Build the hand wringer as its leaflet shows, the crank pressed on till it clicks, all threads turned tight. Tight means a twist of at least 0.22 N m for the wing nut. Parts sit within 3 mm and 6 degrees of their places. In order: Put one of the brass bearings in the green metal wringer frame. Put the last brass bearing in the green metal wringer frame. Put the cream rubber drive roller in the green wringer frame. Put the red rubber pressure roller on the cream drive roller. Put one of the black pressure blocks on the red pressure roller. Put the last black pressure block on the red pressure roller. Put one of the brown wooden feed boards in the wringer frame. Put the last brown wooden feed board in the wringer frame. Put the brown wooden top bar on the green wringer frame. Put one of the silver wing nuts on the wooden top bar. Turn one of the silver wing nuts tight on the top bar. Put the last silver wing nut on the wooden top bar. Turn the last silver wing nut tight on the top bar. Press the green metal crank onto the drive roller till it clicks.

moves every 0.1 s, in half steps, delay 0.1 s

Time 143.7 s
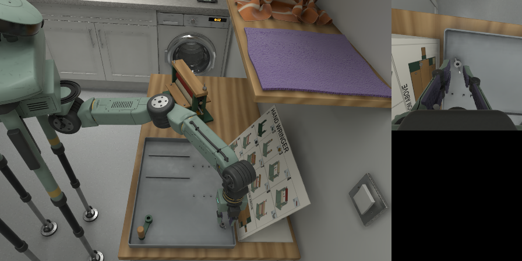C545 R541707352500600500401500487026e483652421

R499514501500496500500
R499524501
R499530501500498500500
R500532500
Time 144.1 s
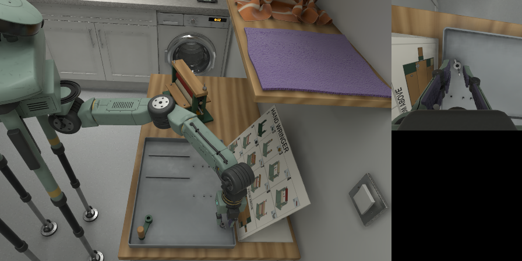C545 R541710352500600500401500486026e484654421

R500530500
R499520499
R500514500
hold
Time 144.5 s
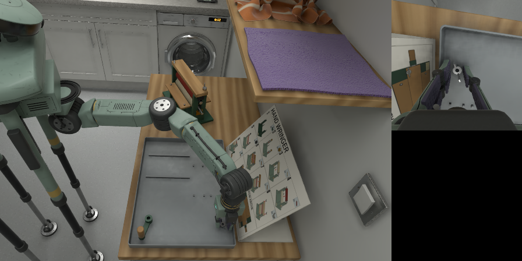C545 R541716352500600500401500485026e484657422

hold
R500500500500500500474
hold
hold
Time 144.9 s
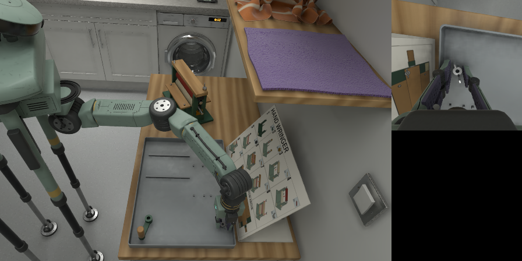C545 R541717352500600500401500485018e484658422

hold
hold
hold
hold
